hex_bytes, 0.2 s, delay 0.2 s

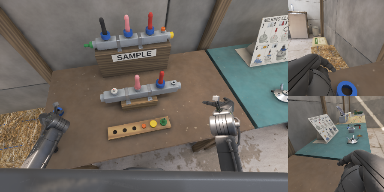R 317 525 306, -15 67 73, 98 0 19, 60, tips 13 -11 103, 13 88 104, 5 37 62, -9 33 55, -18 32 51. L -470 651 306, -13 72 68, 98 0 19, 46, tips 12 1 105, 13 -79 105, 5 -36 62, -8 -34 55, -18 -33 50. Base. Head 1 58. Camera 711, 0 85 53, 100 0 0

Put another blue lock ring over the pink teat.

80080080080080080041D8008008008008008008008008008008008008008008008078017FC7FD8067F76DE800800800800800800800800800800800800800800800800800800800800
